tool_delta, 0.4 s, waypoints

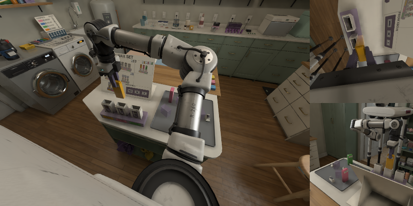R -200 322 435, 1 100 1, 23 -1 97, 23. Base. Camera 564, 0 74 68, 100 0 0

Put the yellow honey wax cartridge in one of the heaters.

R579460506499501503488 B500500500
